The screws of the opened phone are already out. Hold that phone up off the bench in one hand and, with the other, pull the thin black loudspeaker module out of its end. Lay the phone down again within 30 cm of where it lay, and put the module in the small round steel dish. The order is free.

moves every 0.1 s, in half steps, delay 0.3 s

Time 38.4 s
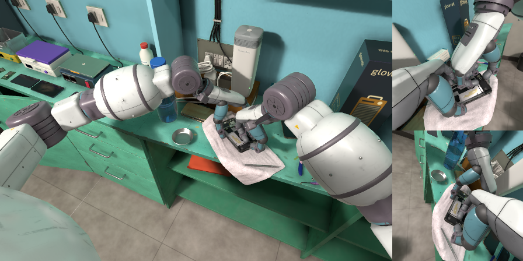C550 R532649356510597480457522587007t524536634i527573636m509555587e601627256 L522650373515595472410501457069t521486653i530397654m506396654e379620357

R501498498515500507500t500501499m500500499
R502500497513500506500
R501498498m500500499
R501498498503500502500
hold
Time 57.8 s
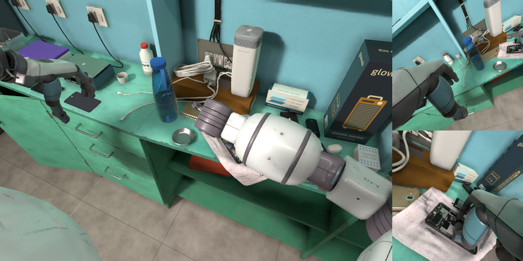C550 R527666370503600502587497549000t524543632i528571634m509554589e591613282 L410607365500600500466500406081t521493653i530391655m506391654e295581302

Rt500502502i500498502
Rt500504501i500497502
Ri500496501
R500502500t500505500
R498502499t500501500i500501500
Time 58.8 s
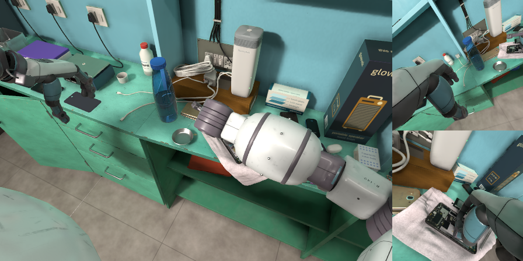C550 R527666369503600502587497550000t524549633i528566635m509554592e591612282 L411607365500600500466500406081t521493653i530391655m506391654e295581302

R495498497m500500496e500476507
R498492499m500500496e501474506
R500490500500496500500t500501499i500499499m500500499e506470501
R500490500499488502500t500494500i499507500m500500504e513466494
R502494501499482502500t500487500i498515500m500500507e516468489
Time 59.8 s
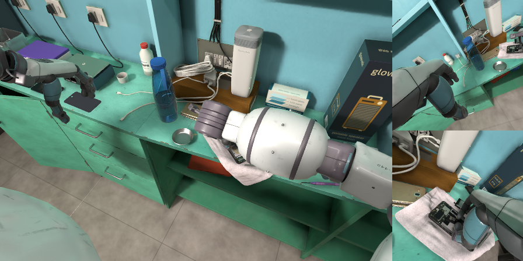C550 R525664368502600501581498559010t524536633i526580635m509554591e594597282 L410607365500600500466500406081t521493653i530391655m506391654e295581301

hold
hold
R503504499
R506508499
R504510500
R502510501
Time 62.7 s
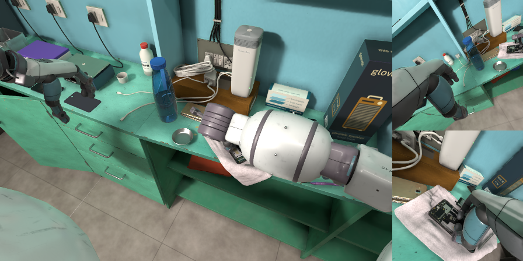C550 R526666368501600501580498560004t524539633i527574635m509554587e595598282 L410607365500600500466500406081t521493653i530391655m506391654e295581301

hold
Rm500501498
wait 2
R500496500
R500490500
R500484500
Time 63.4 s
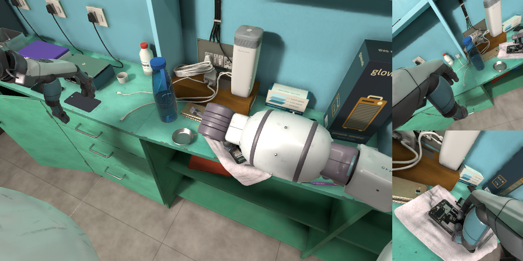C550 R526666368501600501580498560005t524539633i527574635m509555581e595598282 L410607365500600500466500406081t521493653i530391655m506391654e295581301

R500482500
R500480500
R500482500
R500488500
hold
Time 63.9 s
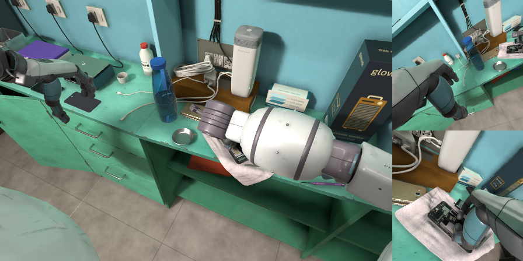C550 R526662368502600501580498560005t524539633i527574635m509555581e595597282 L410607365500600500466500406081t521493653i530391655m506391654e295581302

hold
hold
R500494500
R500486500
R500474500
R500466500
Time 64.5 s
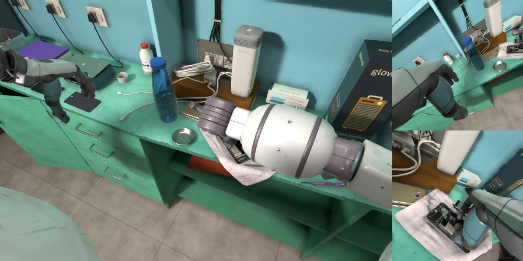C550 R526661368501600501580498560005t524539633i527574635m509555581e595596282 L411607365500600500466500406081t521493653i530391655m506391654e295581302

R493460500
R485462502
R465468507500496500500
R446476511500494500500
R426488513501492498500e460484550
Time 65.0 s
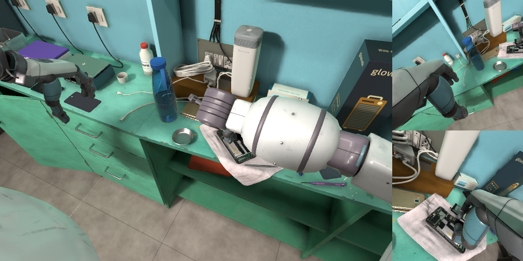C550 R524652368501600501580498560005t524539633i527574635m509555581e595592283 L411607365500600500466500406081t521493653i530391655m506391654e295581302

R412496516501490498500e448458562
R405500517500490500500e442462563
R405498517500490500500
R411504515500490500500
R415508516502490501500
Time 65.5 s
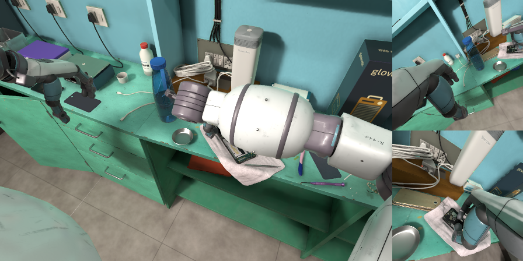C550 R508649371502600502575497566005t524539633i527574635m509555581e587587292 L411607365500600500466500406081t521493653i530391655m506391654e295581302

R425516515502494501500e444482545
R434522511e443474542
R448524508
R461526506
R476522504
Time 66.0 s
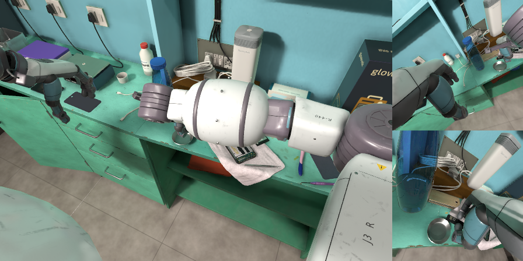C550 R486651375502600502571497571005t524539633i527574635m509555581e571584306 L411607365500600500466500406081t521493653i530391655m506391654e295581302

R485512505
R492504502
hold
hold
hold
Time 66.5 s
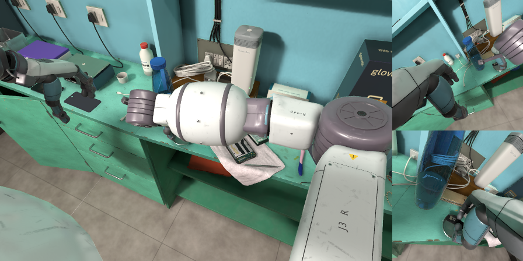C550 R478656376502600502571497571005t524539633i527574635m509555581e563585312 L411607365500600500466500406081t521493653i530391655m506391654e295581302

hold
hold
R502508501t501503499i501497499
R504518500m500500501
R507528500i500498499m500500502
R507532500t500502499m500500503
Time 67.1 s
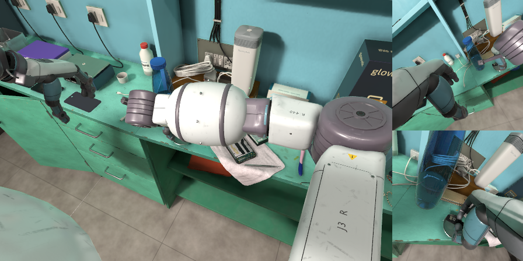C550 R478656376502600503571497571005t524539633i527574635m509555581e562585312 L410607365500600500466500406081t521493653i530391655m506391654e295581302

R506528501
R503520499m500500502
R501512498m500500502
R500508500i500499500
R500504500t500501500m500500499
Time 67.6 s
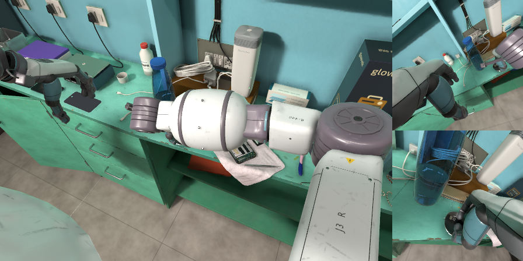C550 R479663377502600502571497571005t524539633i527574635m509555584e563589311 L411607365500600500466500406081t521493653i530391655m506391654e295581302

R500504500t500499500i500501500
hold
Rt500498500i500501500
Rt500498500i500502500
Rt500496501i499503500
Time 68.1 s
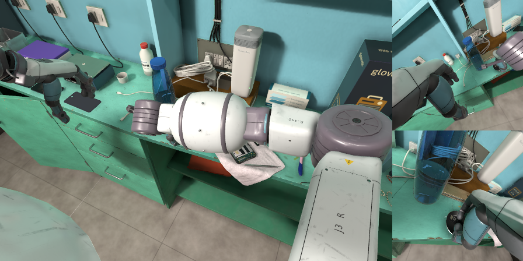C550 R479664376502600503571497571005t524539633i527574635m509555584e563589311 L410607365500600500466500406081t521493653i530391655m506391654e295581302

Rt500496501
Rt500496501i499503500
Rt500496501
hold
Rt500499501i499502501m499500509
Ri500501500
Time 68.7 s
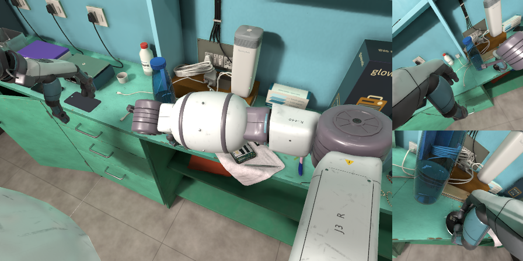C550 R479664376502600503571497571010t524536633i526577635m509555584e563589311 L410607365500600500466500406081t521493653i530391655m506391654e295581302

R498502499i500499500m500500504
R500498500t501500500i500499500m500500498
R500488500
R501472498t500501499m500500498
R502458497t500502500i500502501m500500503
R507450488m500500503
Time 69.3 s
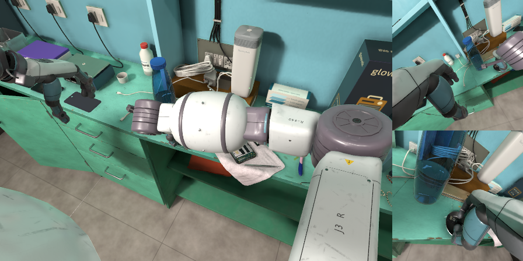C550 R479664376502600502571497571010t524536633i526577635m508554591e563589311 L411607365500600500466500406081t521493653i530391655m506391654e295581302

R515448479
R527448465m500500501
R537448452m500500501e540444470
R541450441e541428464
R542452439e547442458
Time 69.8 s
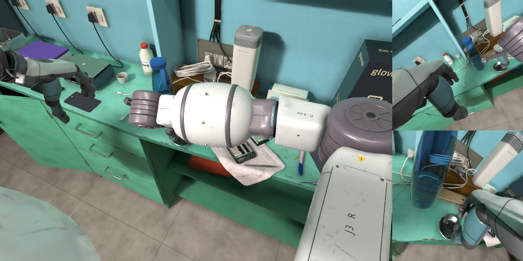C550 R482652373502600503571497571008t525538633i526579636m508554592e568582308 L410607365500600500466500406081t521493653i530391655m506391654e295581302

R540458443498500499500e541452460
R538466450e533438462
R527474465e523444470
R514482478
R506494490
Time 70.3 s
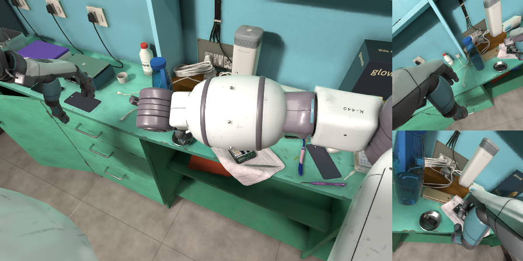C550 R492640359502600503571496571008t525538633i526579636m508554593e579566298 L410607365500600500466500406081t521493653i530391655m506391654e295581302

R503498499
hold
hold
hold
hold
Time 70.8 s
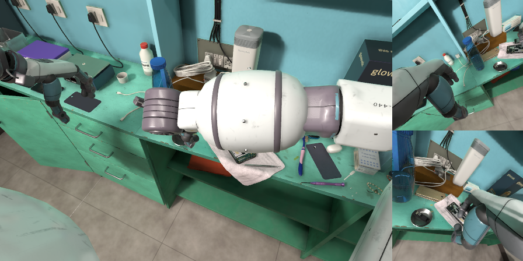C550 R496637355502600503571497570008t525538633i526579636m508554593e581562296 L411607365500600500466500406081t521493653i530391655m506391654e295581302

hold
hold
hold
hold
hold
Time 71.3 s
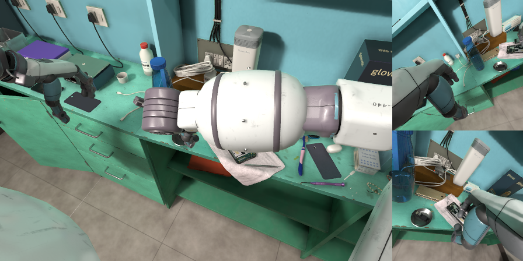C550 R495637355502600502571497570008t525538633i526579636m508554593e581562296 L411607365500600500466500406081t521493653i530391655m506391654e295581302

hold
hold
hold
hold
hold
